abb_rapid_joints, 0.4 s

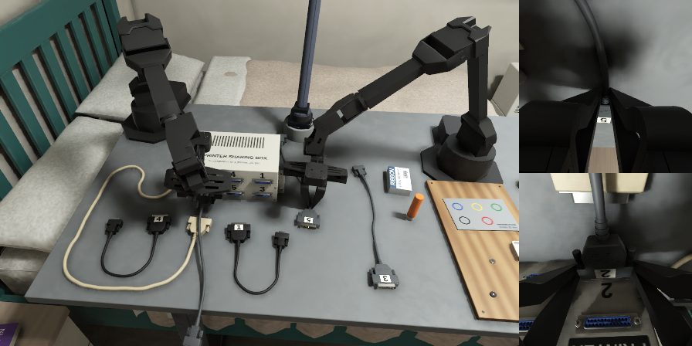R joints 38 33 83 12 87 -154, 350 -186 31, -44 -7 -90, 17 -99 0, 54. L joints 66 26 98 -25 51 84, 312 77 16, 36 1 -93, -5 100 -1, 8. Camera 908 94 676, -71 -18 -69, -24 97 0
T_ROB_R: MoveAbsJ [38.3,33.1,83.1,12.2,87.2,-154.4], vmax, fine, tool0;
T_ROB_R: g_MoveTo 54.0;
T_ROB_L: MoveAbsJ [65.6,25.7,97.9,-25.1,50.7,83.6], vmax, fine, tool0;
T_ROB_L: g_MoveTo 7.6;

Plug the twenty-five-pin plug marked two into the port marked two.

T_ROB_R: MoveAbsJ [38.3,33.0,83.2,12.2,87.1,-154.5], vmax, fine, tool0;
T_ROB_R: g_MoveTo 66.0;
T_ROB_L: g_MoveTo 47.6;
